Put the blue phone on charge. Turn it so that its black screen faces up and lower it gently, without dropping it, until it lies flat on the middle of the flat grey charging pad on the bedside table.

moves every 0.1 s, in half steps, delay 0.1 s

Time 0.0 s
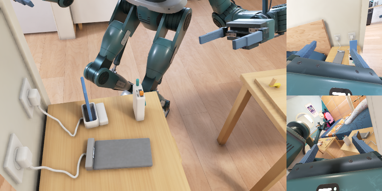C546 R430574431585506447449537422110e412612515 L549577370412507453461543581110e586604463

hold
L487504497
L466510493
L442518488
L423524486
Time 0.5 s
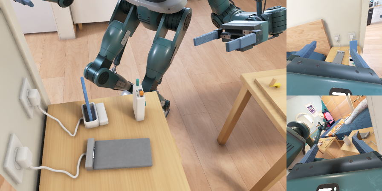C546 R430574431585506447449537422110e412612515 L544579369412508453461543581110e585605463

L409526487
L403524488
L402524491
L400524493
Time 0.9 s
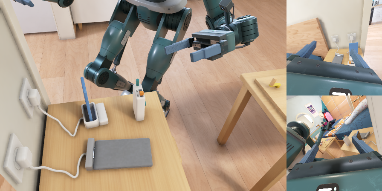C546 R430574431585506447449537422110e412612515 L523584366412507453461543581110e580609460

L405524496507498492500e474516477
L412526499517496482500e488510462
L418526501523496474500e492508446
L423524503525496474500e482510434
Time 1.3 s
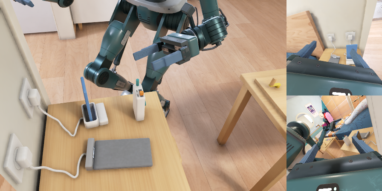C546 R430574431585506447449537422110e412612515 L503590365414519453463540584110e575613455

L427524504525496474500e466514430
L432524507525496472500
L436522508525494472500
L440520507525494474500
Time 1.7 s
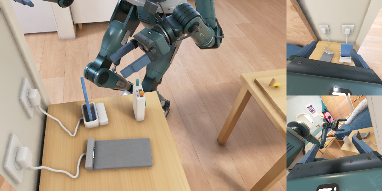C546 R430574431585506447449537422110e412612515 L486595366421544457468530590110e568615440

L446522508523496474500
L450522507523496473500e415502447
L455520508525496474500e404498455
L457518509525496474500
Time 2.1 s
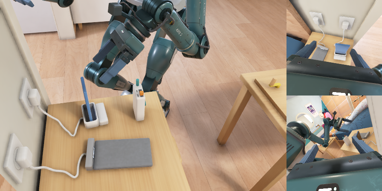C546 R430574431585506447449537422110e412612515 L474600368434566464469520593110e553616426

L463518510523496474500
L469518509523496474500
L477520507525496474500
L483518506523496474500
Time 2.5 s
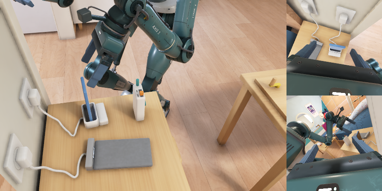C546 R430574431585506447449537422110e412612515 L467604370449583476469508595110e537613416

L489516505518496480500
L493512504514498487500
L497508503508500492500
hold
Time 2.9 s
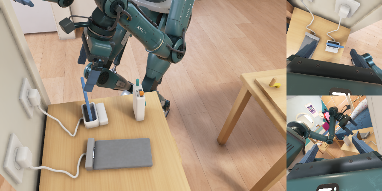C546 R430574431585506447449537422110e412612515 L464607371462591487467500595110e529609411

hold
L500502498498500500492
L494514501
L488528503500502500486
